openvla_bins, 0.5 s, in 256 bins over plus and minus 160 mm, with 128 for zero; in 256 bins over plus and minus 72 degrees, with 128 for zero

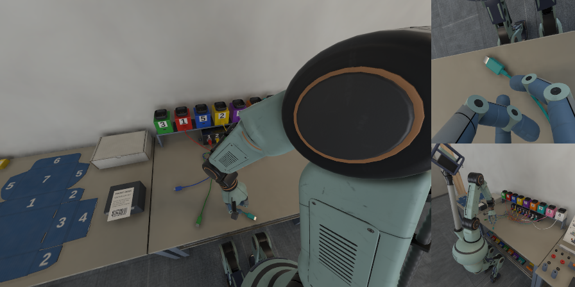R 108 252 565, 40 75 52, -77 -3 63, 26, tips 0 28 102, 15 9 147, -15 9 147. Base. Camera 644, 0 -66 -75

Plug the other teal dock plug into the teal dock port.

144 149 140 128 125 128 47 128 128 128 128 128 128 128 128 128 128 128 128
